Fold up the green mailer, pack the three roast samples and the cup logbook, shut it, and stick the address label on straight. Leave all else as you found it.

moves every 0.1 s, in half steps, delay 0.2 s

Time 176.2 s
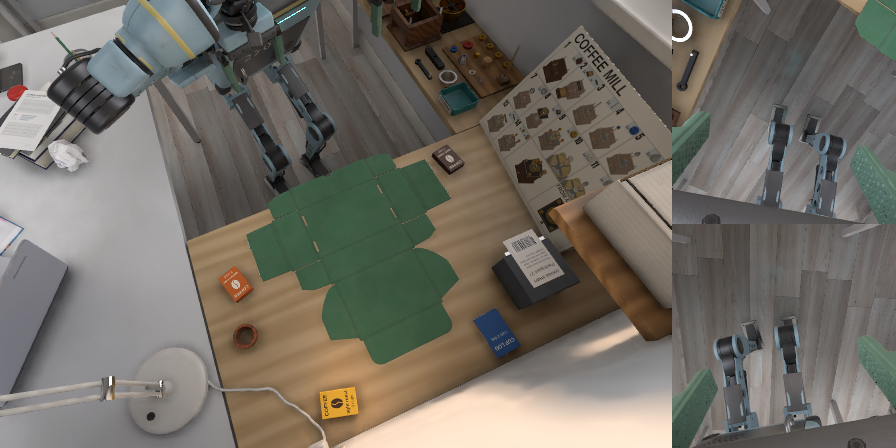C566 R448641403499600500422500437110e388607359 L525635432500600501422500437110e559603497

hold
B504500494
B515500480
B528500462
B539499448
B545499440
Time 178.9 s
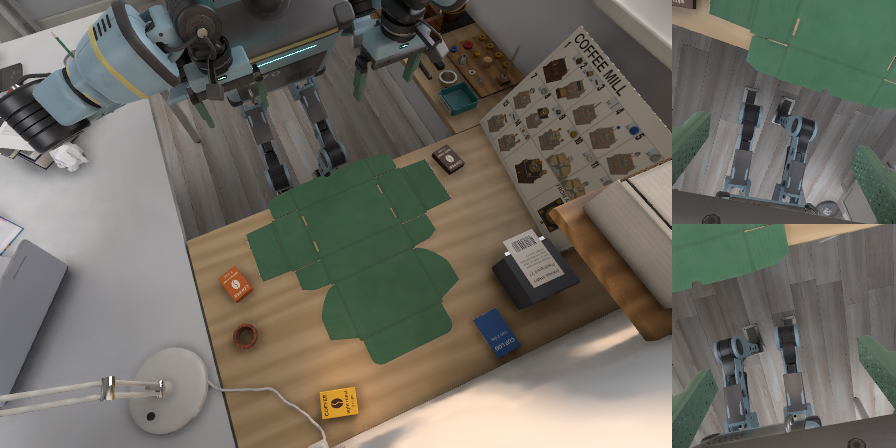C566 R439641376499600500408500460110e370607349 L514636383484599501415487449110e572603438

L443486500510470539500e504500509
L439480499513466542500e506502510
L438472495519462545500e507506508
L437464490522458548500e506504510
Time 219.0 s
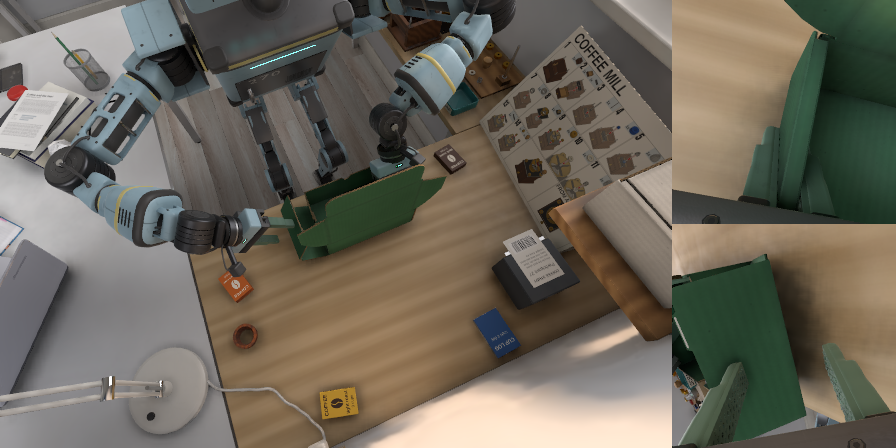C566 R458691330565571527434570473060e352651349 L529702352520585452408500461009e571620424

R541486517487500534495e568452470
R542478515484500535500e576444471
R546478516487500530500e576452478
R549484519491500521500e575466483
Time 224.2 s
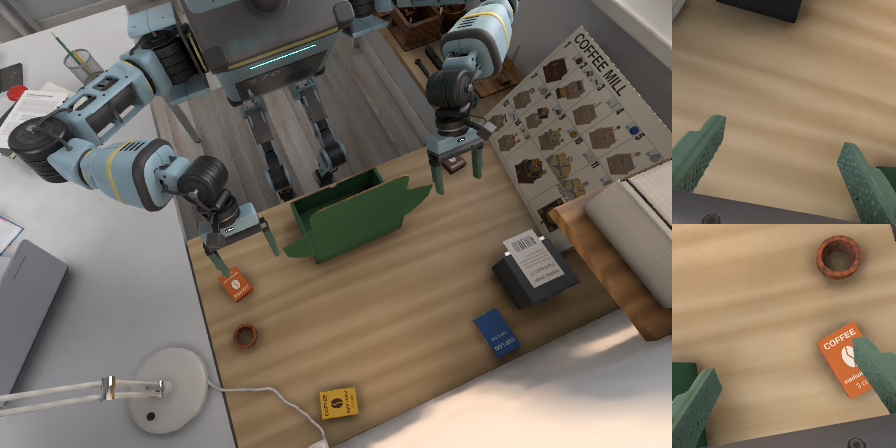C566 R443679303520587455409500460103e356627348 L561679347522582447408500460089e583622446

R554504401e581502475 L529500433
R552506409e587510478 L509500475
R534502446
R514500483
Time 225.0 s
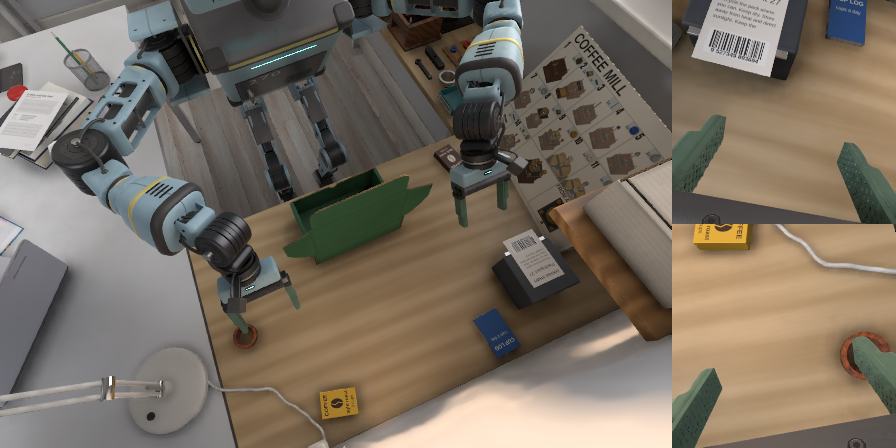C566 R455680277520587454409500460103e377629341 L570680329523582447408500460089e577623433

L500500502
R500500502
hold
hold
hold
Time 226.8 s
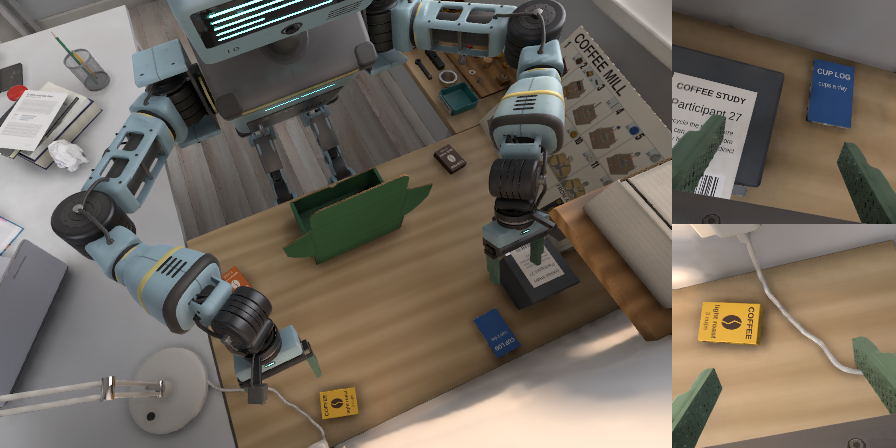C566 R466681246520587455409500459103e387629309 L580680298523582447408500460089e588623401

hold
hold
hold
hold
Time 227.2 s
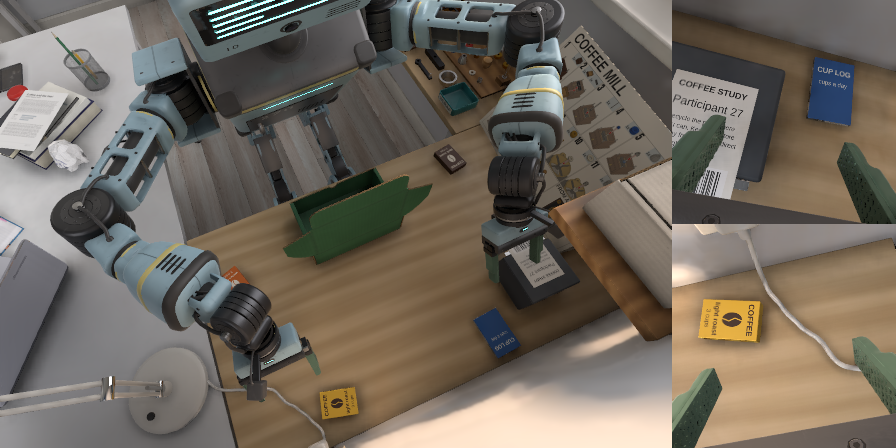C566 R466681246520587454409500459103e387629310 L580680299523582447408500460089e588623402

R506502499500502500500 L497502493500498500500
R540506494500516500500 L483510464500488500500
R576512490500528500500 L470518430502480500500
R593520485500532500500 L464524412502476500500
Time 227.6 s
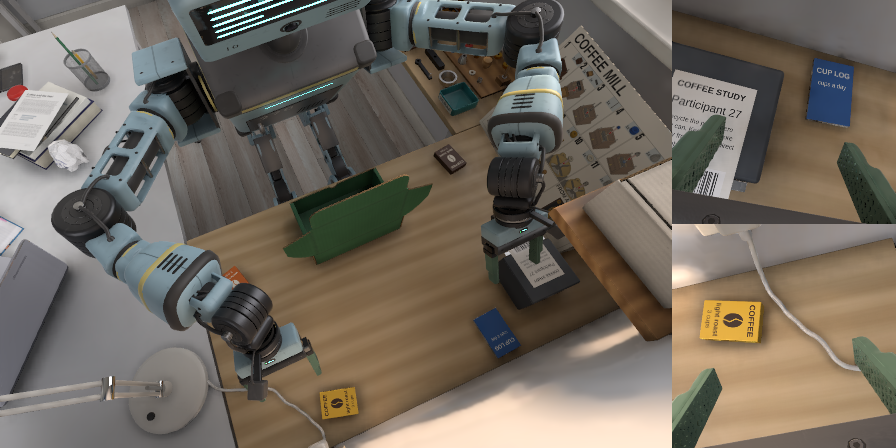C566 R467681246519587454408500461103e388629309 L580680297524582447409500459089e588623401

R584526481500532500496 L467528415500476500496
R558538476500522500500 L482538431498482500500
R533552468500510500496 L500552445500488500496e445540443
R513558470500504500496e543532507 L511562459e459540461
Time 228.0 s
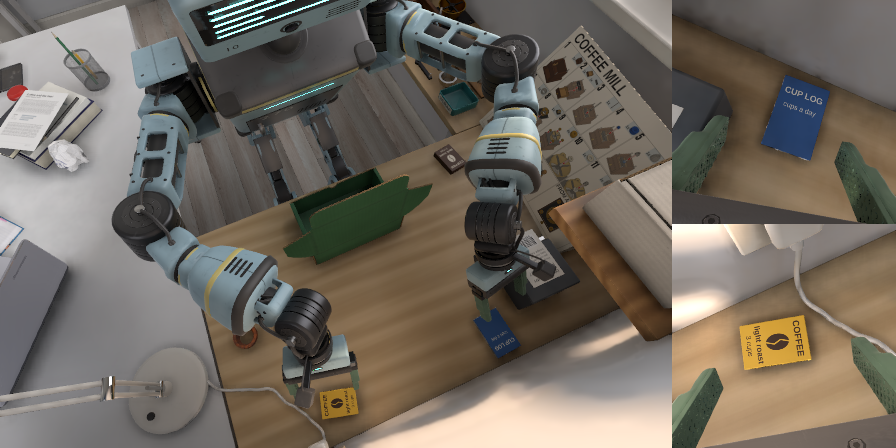C566 R485685242509587451401500483099e411632308 L573685280532582453417500444085e574627383

R505556478498502500496 L512564472498498500496
R502552490498500500496 L511558488
R500550498500498500497 L505550497
R500528500 L500528498
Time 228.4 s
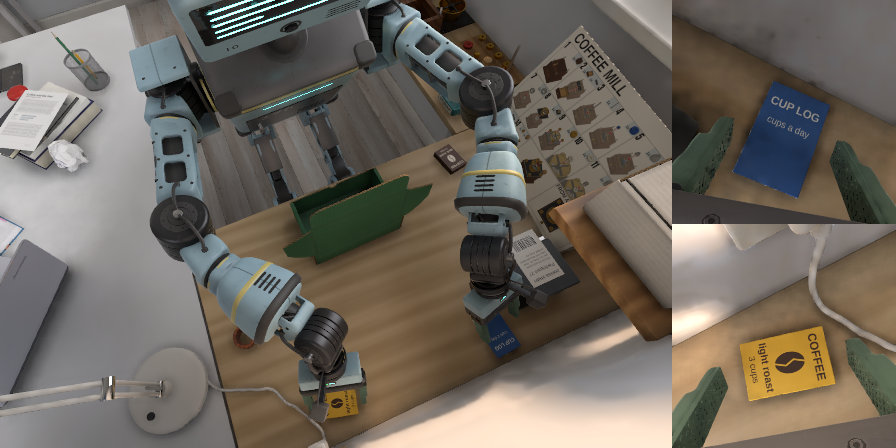C566 R488697237507587451401500486091e422639310 L575699272534582454420500441077e565636373

L500510500
hold
R500500500500500500496 L502500502500500500496
L500500500
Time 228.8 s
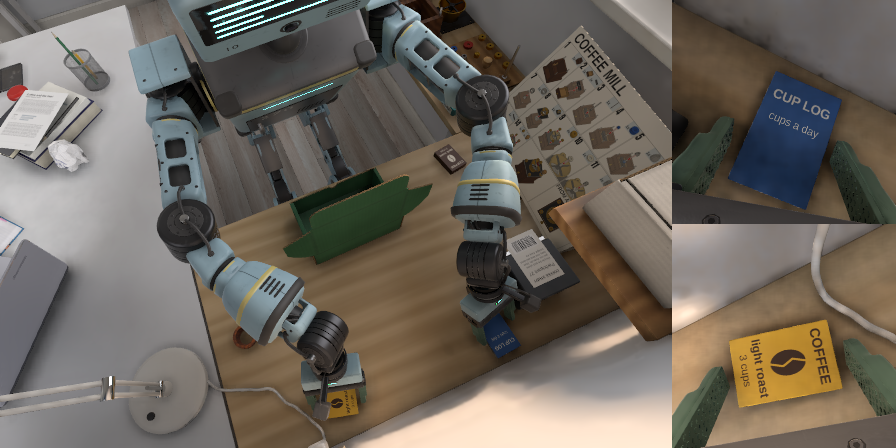C566 R488703237507587451401500485091e423643310 L575704272534582454419500441077e564640373

R500502500500500500496 L500500500500500500496
hold
R498500500500500500496 L500500500500500500496
hold
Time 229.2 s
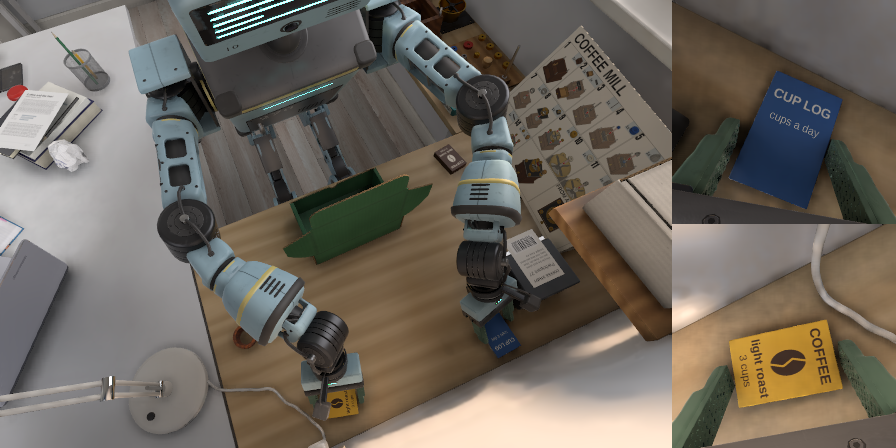C566 R488703237507587451401500485083e423643310 L575704272534582454419500441068e564640373

R500500500500500500496 L500500500500500500496
hold
R502500500500500500496 L500500500500500500496
hold
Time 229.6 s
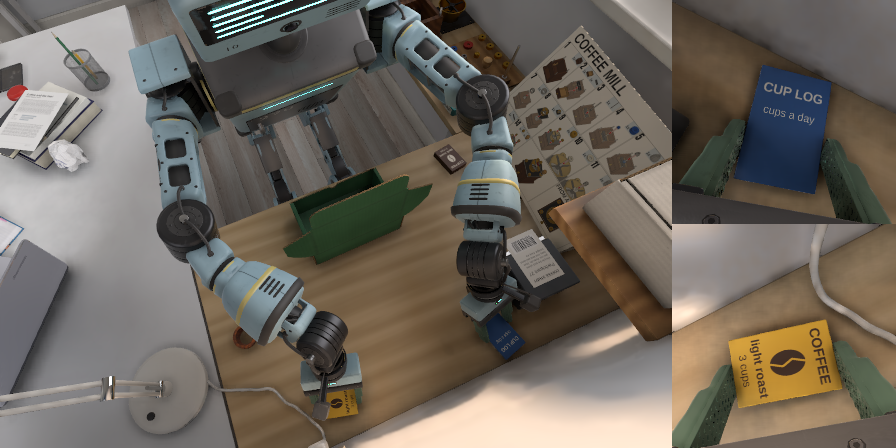C566 R488703237507587451401500485075e423643310 L575704272534582454419500441060e564640373

R500494502 L500494500
R498464510 L497460505
R492434519500500500506 L491424514e517450516
R477424524500494500500 L491412525500502500500e524440523
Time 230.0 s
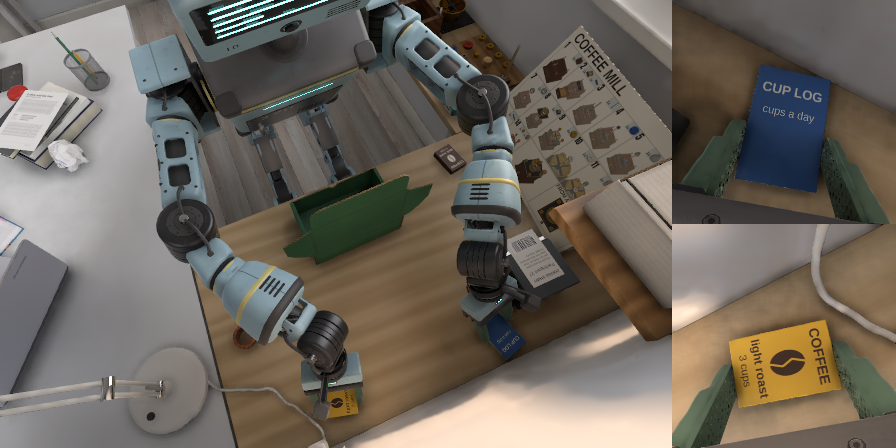C566 R488702237507587451401500485074e423642310 L575703272534582454419500441059e564640373

R456438523500488500500e426454490 L495422534502506500500e532446533
R434456521500480500500e399462493 L507444555502514500506
R416464519500474500500 L518458576500522500500
R406470521502472500500 L529476594500526500500
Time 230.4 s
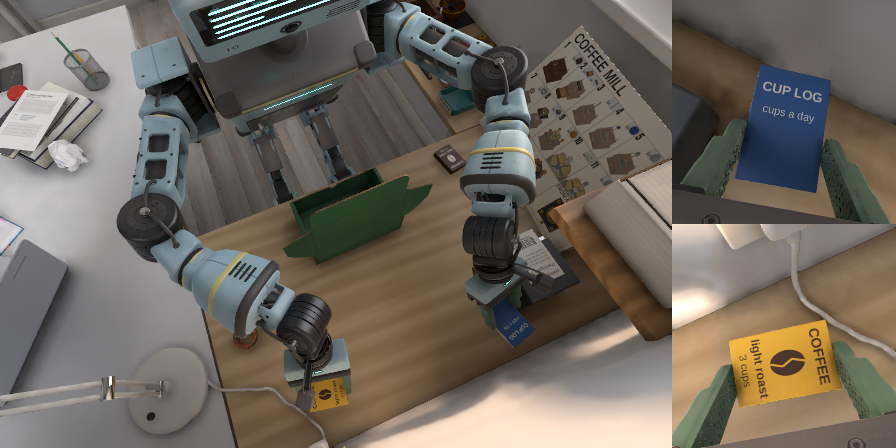C566 R481687242510586451402500479074e412634308 L573685278532582453417500444059e569629378

R412472520502474500500 L529482594500526500500
R445484511500482500500 L518492561500518500500
R481496502 L506498522
R498502498 Le500494502
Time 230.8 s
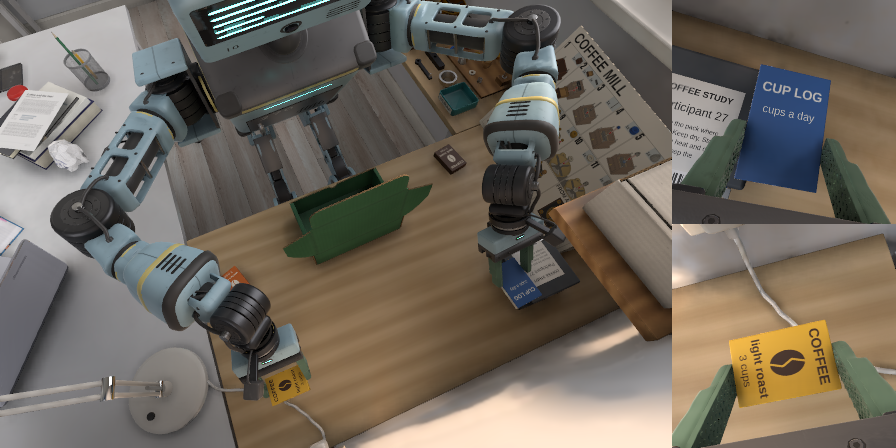C566 R462681246520587454408500461074e387630309 L579680297524582448409500459059e586624398

hold
hold
hold
hold
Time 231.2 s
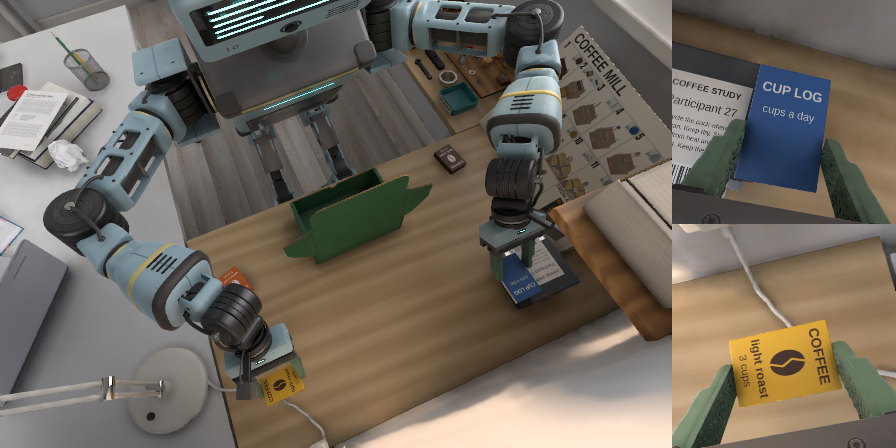C566 R462681246520587454409500460074e384630310 L579680298523582447408500460059e587623401

B496500500
B485501500
B471503500
B457504500
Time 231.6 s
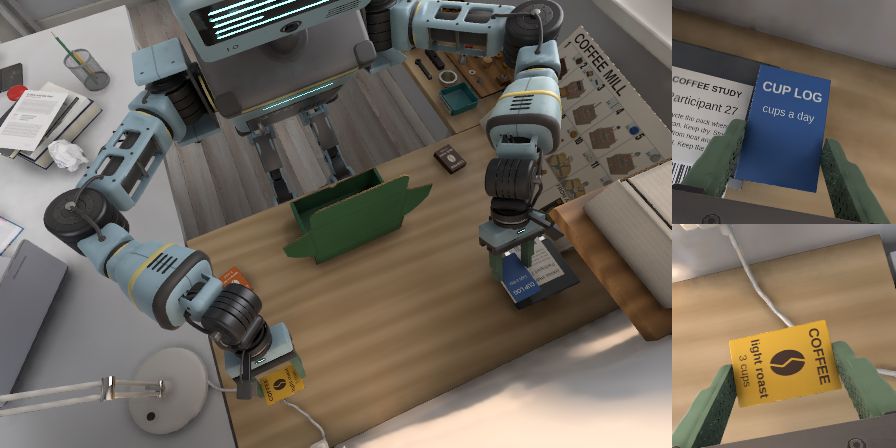C566 R461681247520587454408500460074e383630311 L579681299523582448408500460059e587623401

B447505499
B442505499
B443505499
B449504500
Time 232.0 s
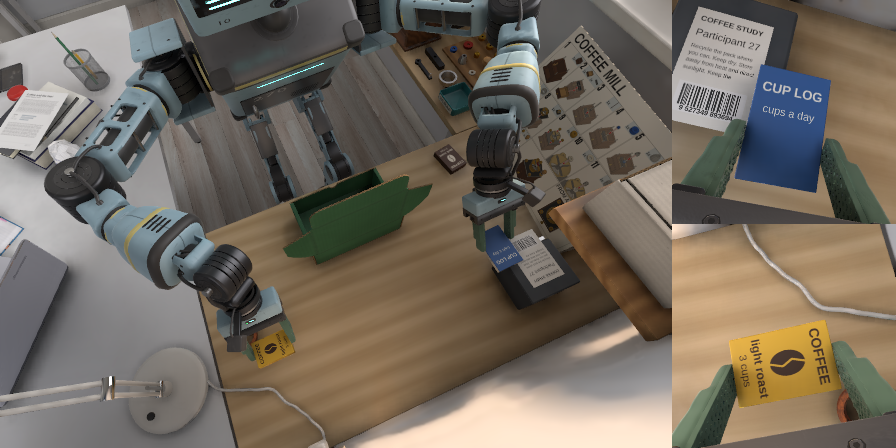C566 R455681266520587454408500460074e378630326 L573680317523582447408500460059e582623417

B459504500
B472503500
B487501500
hold
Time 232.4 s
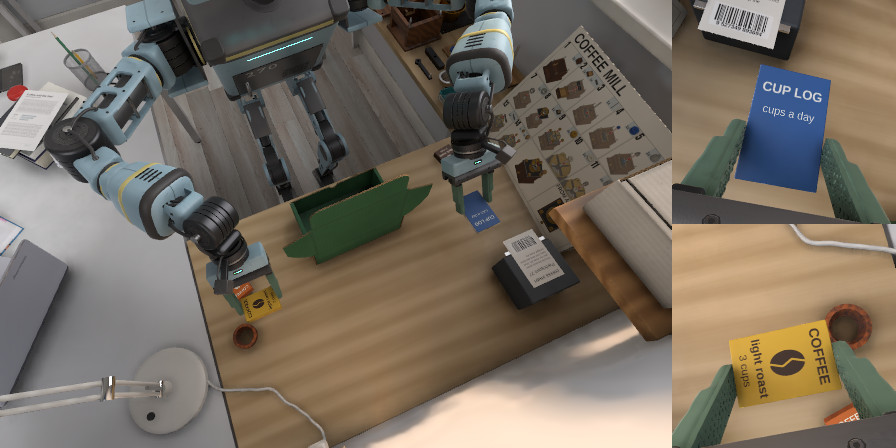C566 R448680286520586454408500460074e371630348 L566680337523582447408500460059e575623438

hold
hold
hold
hold
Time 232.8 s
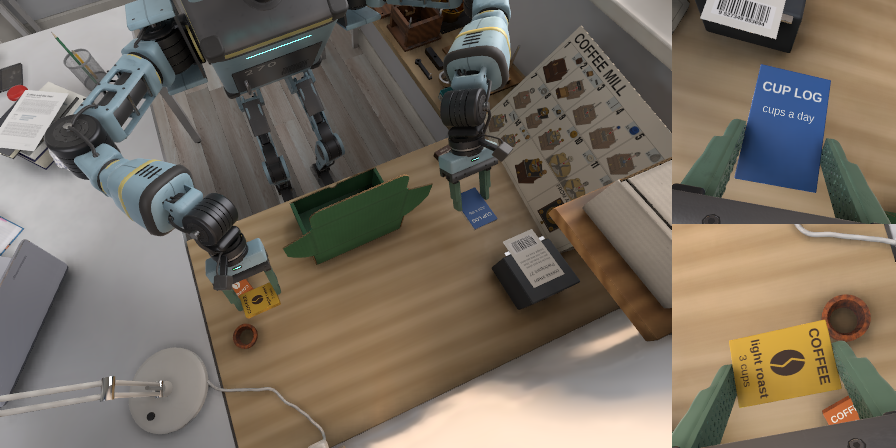C566 R448681287520587454408500460074e370630351 L565680338523582447408500460059e574623441

hold
hold
hold
R487498534 L479500542
R475498566 L458502583
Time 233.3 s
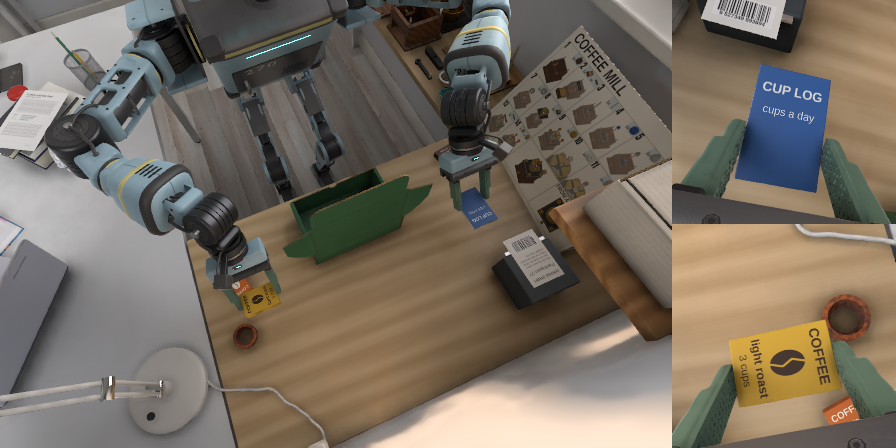C566 R448681287520587454408500460074e370630351 L565680338523582447408500460059e574623441

R468496583 L448498597e526492561
R470498582 L445500584e517490547
R471502580 L436502558e504488519
R472502572 L426502529e491488486
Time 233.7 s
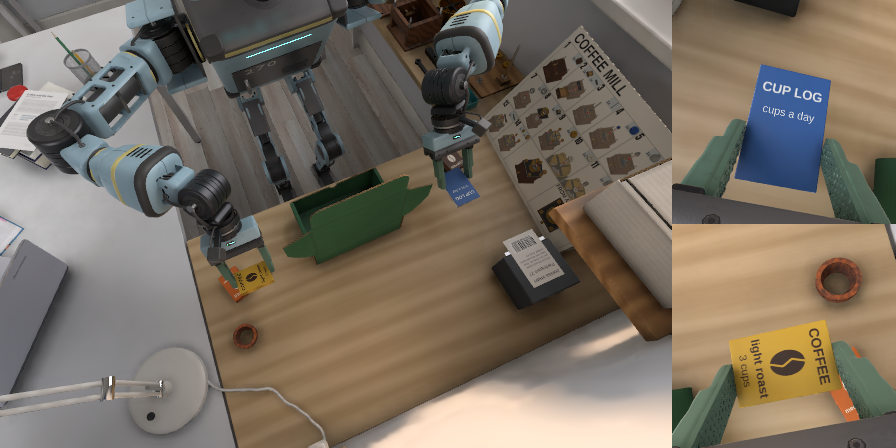C566 R443680301520586453408500460074e361629353 L557680355523582447408500460059e578622451

R482500545 L415500498e476486452
R492500517 L407498474e462486428
L403500459e449482415
R500500498 L402498452
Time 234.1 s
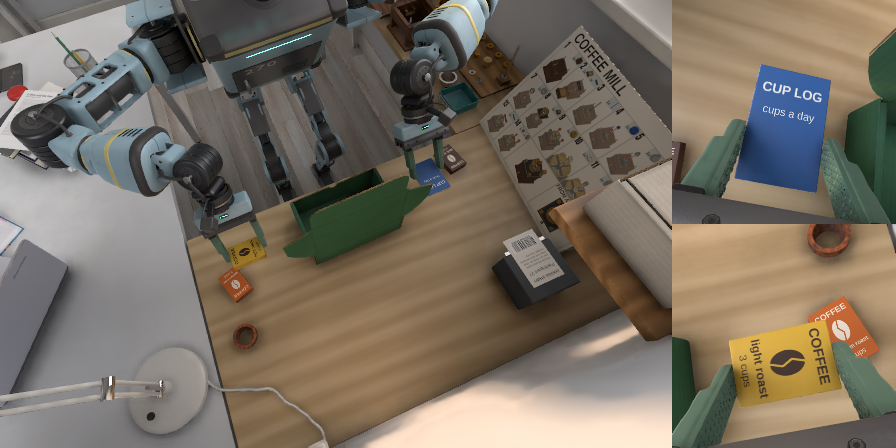C566 R438680313520586454408500460074e352629357 L540680359523582447408500460059e576620449

L400498450
L400498450e429494419
L401498448e422494424
L408498452500500500500e426498435
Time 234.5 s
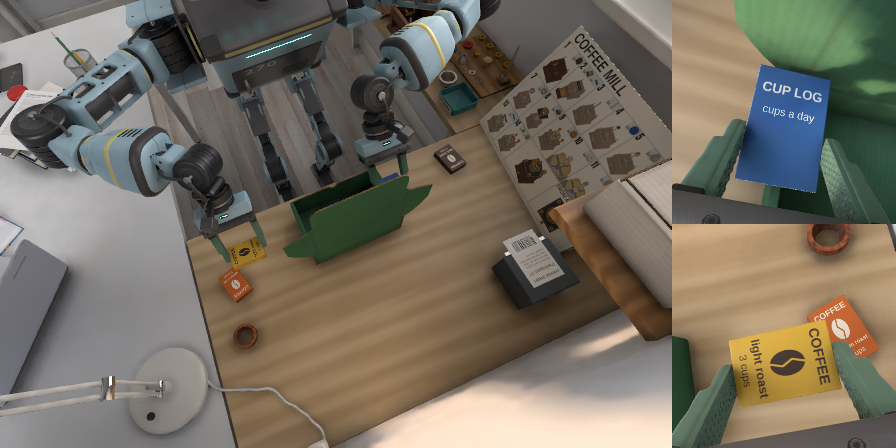C566 R438680313520587454408500460074e352629357 L519680349523582447408500460059e564617431

L441500471
hold
hold
hold
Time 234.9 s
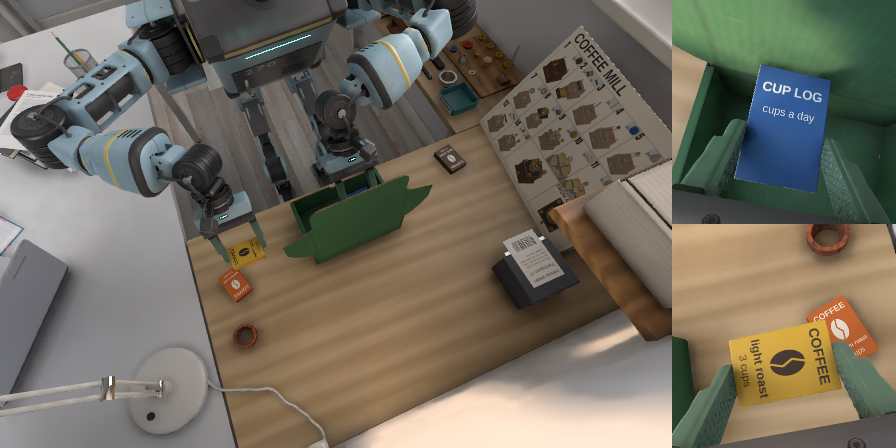C566 R438681313520587454408500460074e352629357 L503680341523582448408500460059e549617417

hold
hold
L500498498
R498500498
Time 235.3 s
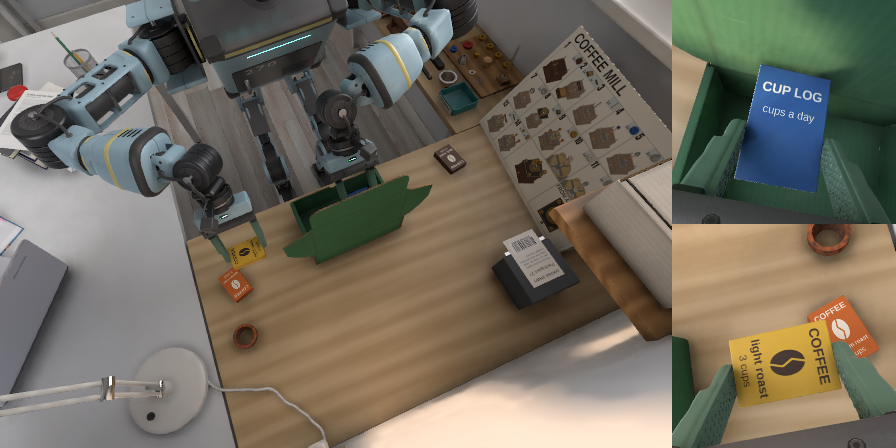C566 R438680313520587454408500460074e352629357 L503680341523582447408500460059e549617417

hold
hold
hold
L492522509
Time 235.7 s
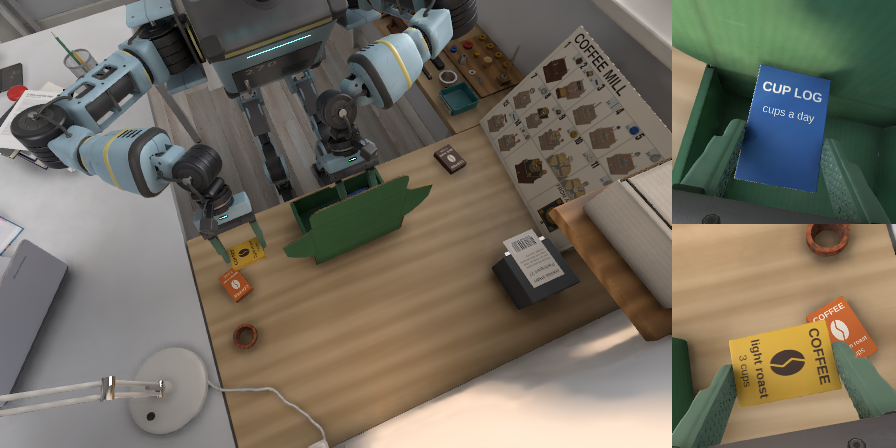C566 R438681313520587454408500460074e352629357 L503679340523582447408500460059e549617417

L484546515
L487564512
L497570503e497534487
L502570500e495534487
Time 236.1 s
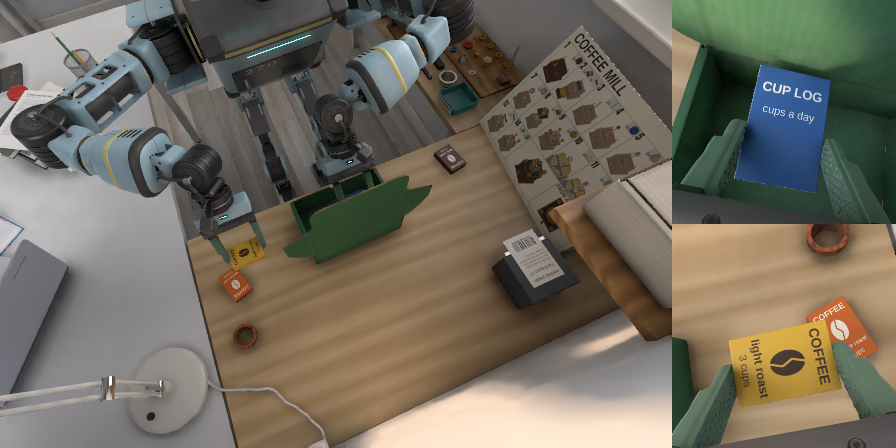C566 R438681313520587454408500460074e352629357 L501686342523582447408500460059e549619416

L500560500e496532491
L498544500e494524490
L500532500
L502516500
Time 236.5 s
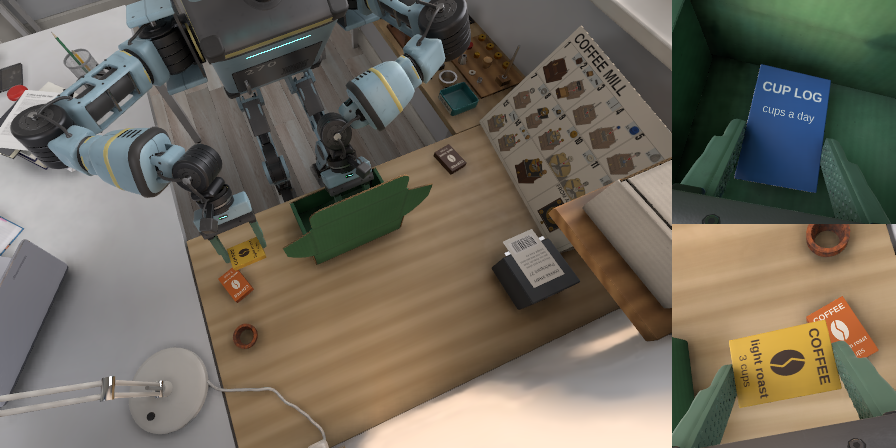C566 R438680313520586454408500460074e352629357 L501700343523582447408500460059e548626413

L500506500500500500511
L500500500
hold
hold
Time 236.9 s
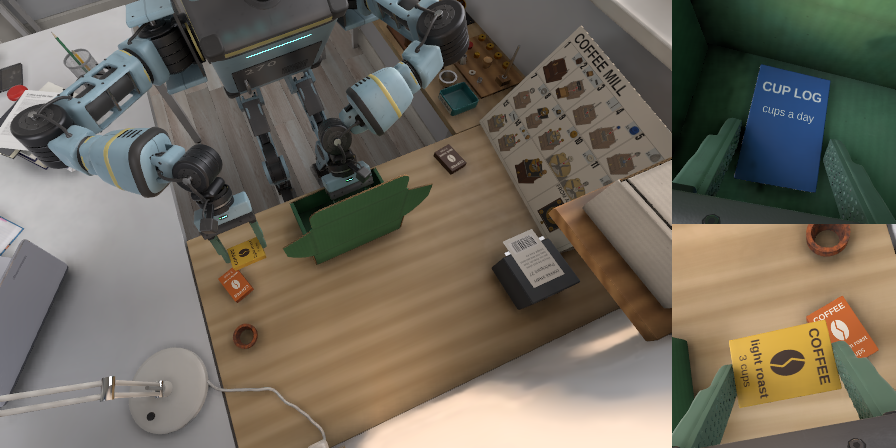C566 R438681313520587454408500460074e352629357 L501703343523582447408500460070e548629413

L500492500
L500456500
L502418500
L507404506503500503500e509442523
R507498504 L515416514509498504508
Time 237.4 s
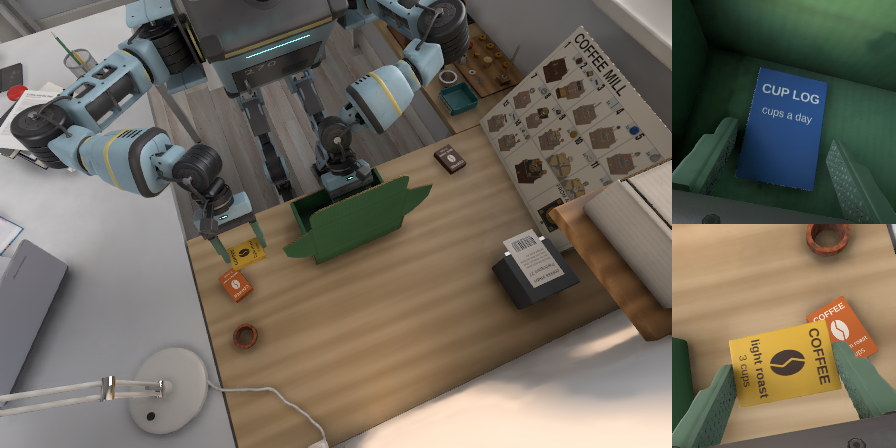C566 R438681313520587454408500460074e352629357 L501699343523582447408500460070e548627413

R543498519 L539438527521496509500
R580498536e569486476 L561464540532496515500
R599498544e589478474 L585486553539494521500
R601496546 L595500563544492524500
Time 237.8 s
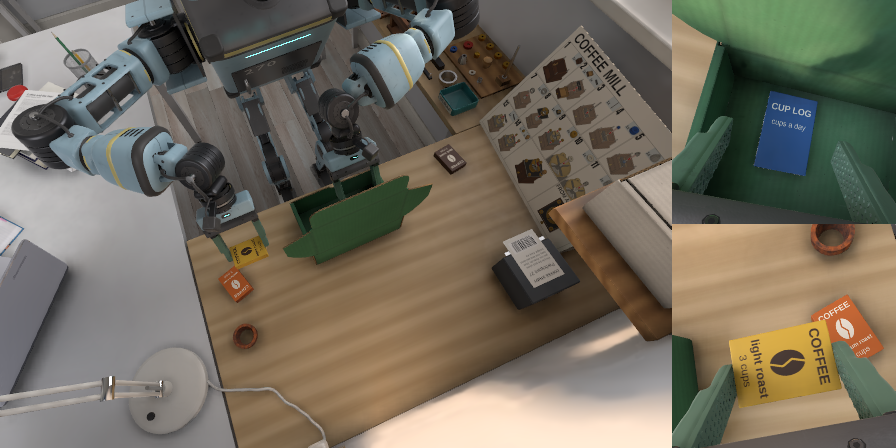C566 R441680314520586454408500460074e355629356 L505681346521586454409500459078e552617419

R599494546 L597506570542492521500e556516555
R599498544 L595510572537492518500e551518556
R599498544 L595512572528492514500e549518560
R599498546 L593516571520494511500e547514567
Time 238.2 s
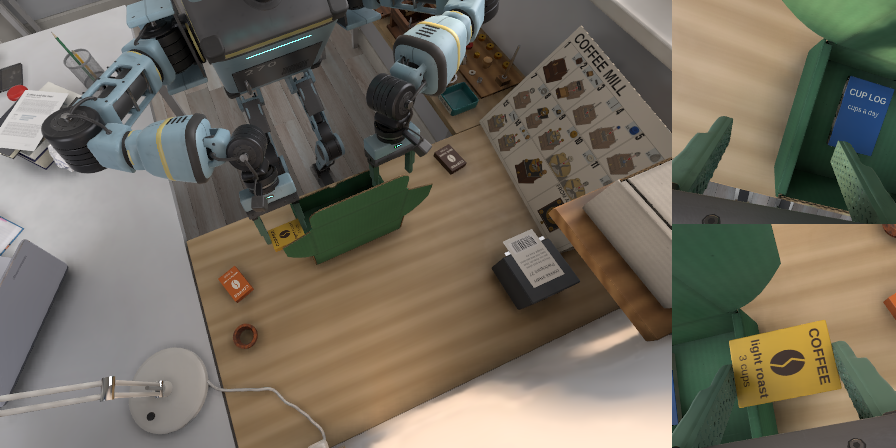C566 R463680324520587454408500460074e375625351 L525680359508598483411499454078e565619431

R599496546 L591516573511494504500
R599496546 L588516574506494501500
R597498545e598496521 L586520574502494500500
R591496542 L581518569500494498500e531518582
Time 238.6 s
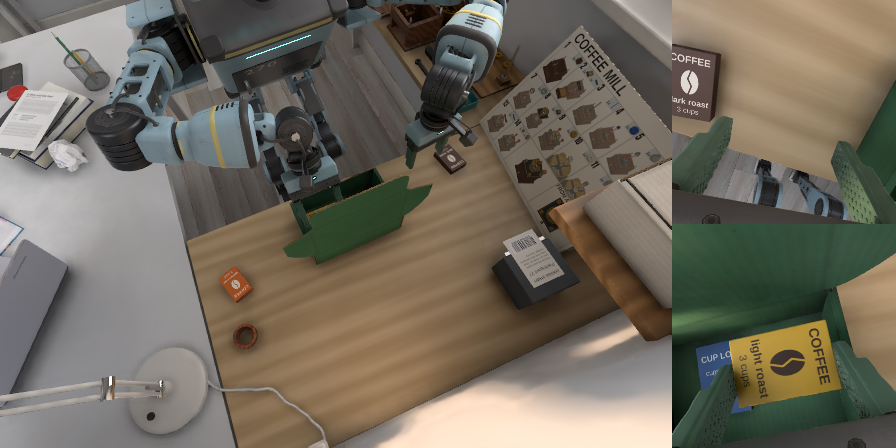C566 R484679333520587454408500460074e397623351 L545683374500600499414500449078e576623446

R558496525 L550510544
R519498508 L517502514
hold
hold
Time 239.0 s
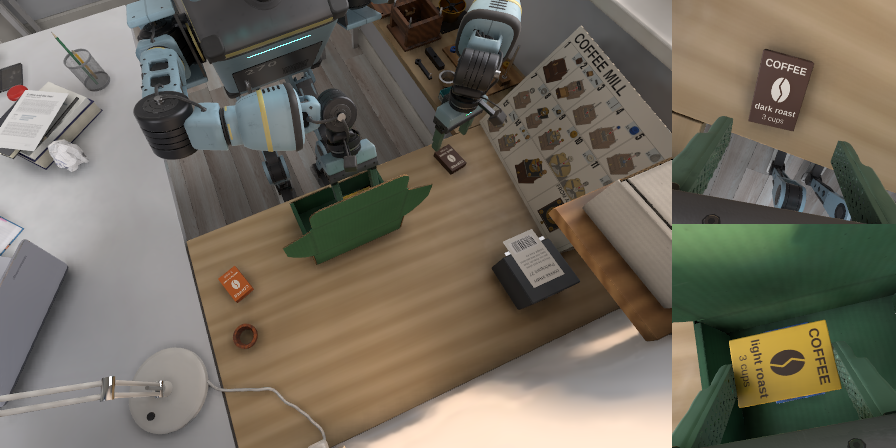C566 R503678342520586454408500460074e415622355 L561686388500600499416500446078e583627462

R502536500500498500500
R502572500 L502504498500500500496
R500586500 L511528488500502500500
R502574500500498500500 L521552478500504500496
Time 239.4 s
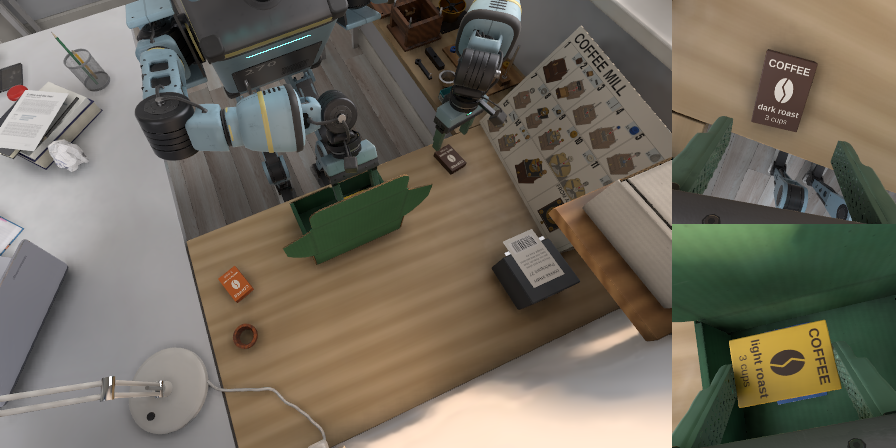C566 R502681341520587454409500459074e415624355 L561686388501600500416500446078e583627462

R502558500 L520560482500504500500
R500538498 L512554490500502500496
R498518500 L503548497
R500506500500500500510 L500544498498500500496e499508494
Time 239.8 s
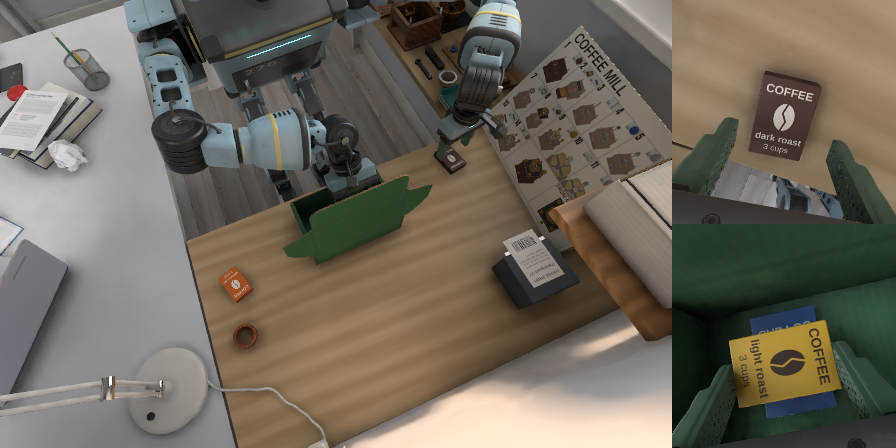C566 R503697342521587455409500458074e417634354 L564696384500600500415501448070e583631459

R500502500500500500508 L500528500e500502500
L500508500500500500496
hold
L500500500500500500496
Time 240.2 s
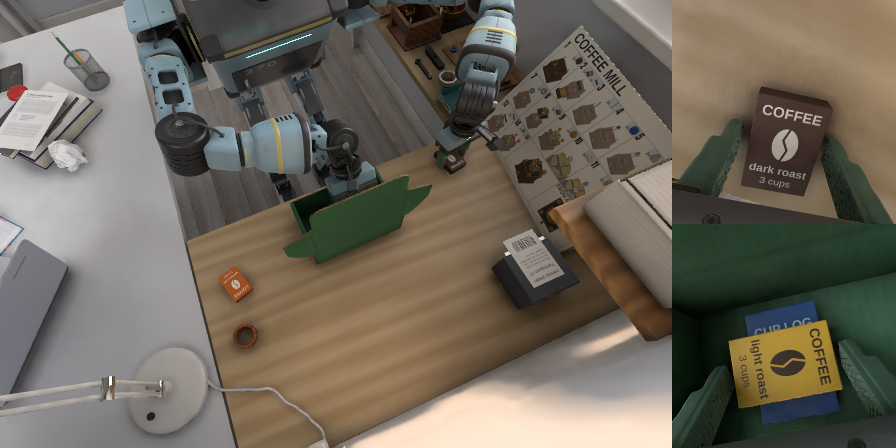C566 R503700341521587454409500458083e417635354 L565704384500600500414500448062e583633458

L500500500
L500500500500500500496
hold
L500500500500500500496
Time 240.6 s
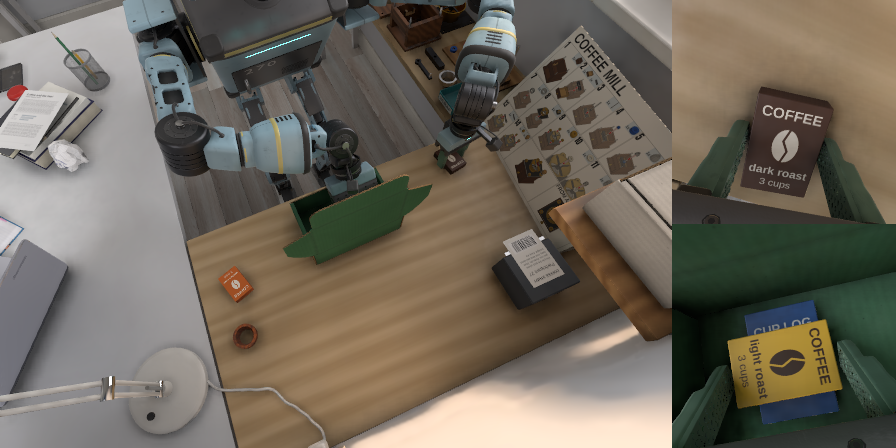C566 R503700342521587454409500458082e417635354 L565704384500600500414500448054e583633458

hold
R500492500 L500492500500500500496
R500456500e498472502 L497458503
R498418500e491452502 L489424506
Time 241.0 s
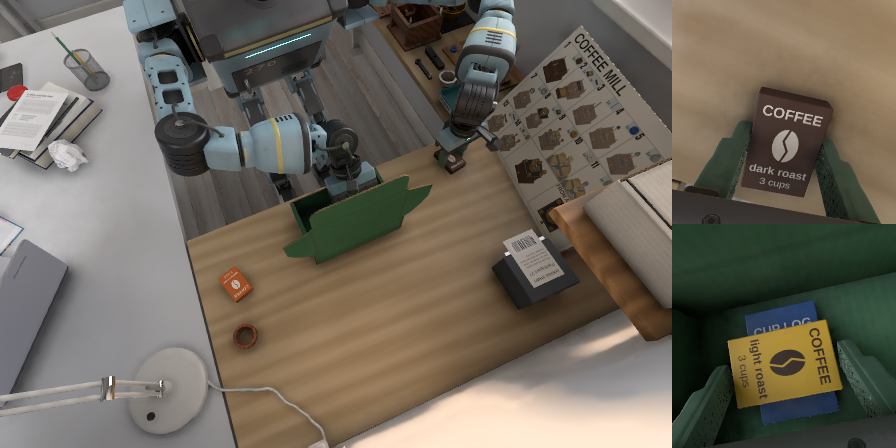C566 R503700342521587454409500458082e417635354 L565704384500600500414500448049e583633458

R486408497502500500500e482450500 L467418493500502500500
R471422492505498503496e468458497 L447432472500504500500e493482484
R445450478511496506500e447472489 L423452449e472468439
R423472467516494510500e426486484 L406468435502504500500e457462413
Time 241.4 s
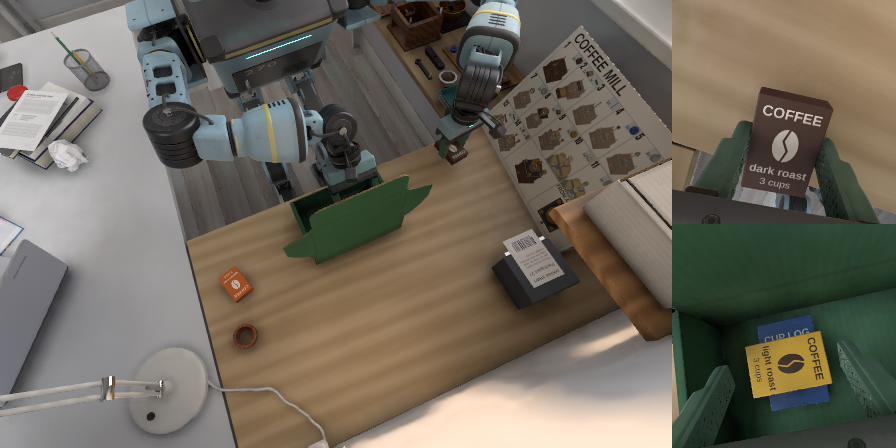C566 R502686341521587455409500458082e414627354 L562692384500600500414500449049e582629458

R402492460520492511500e412500481 L397474429502506500500e448470407
R392498458520492511500e401504485 L397476427500506500500
R386504457520492512500 L399482427500506500500
R386506457522492513500 L399488427498506502500
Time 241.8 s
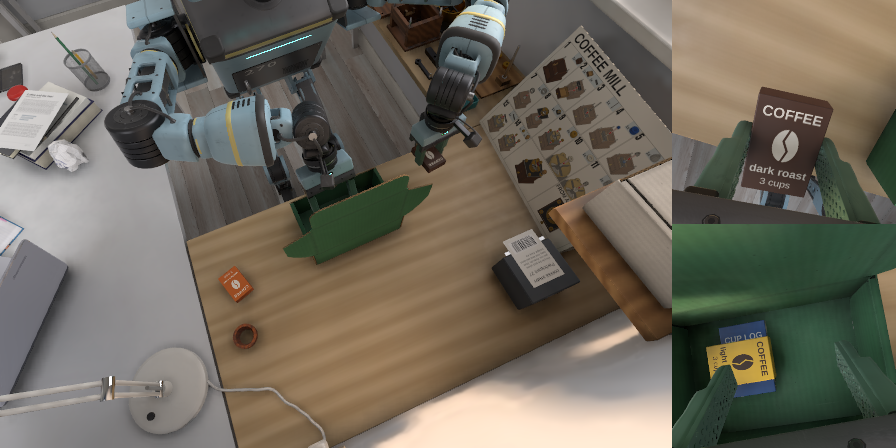C566 R486678335517592465411499454078e399624351 L543683371500600500412501452049e574623442

R387506455522492513500 L399494429500506502500
R387504455522492513500e425508506 L401498429500506500500
R386504457522492513500e435504508 L401500428498506500500
R387504455520492512500e441508510 L406500433498506500500
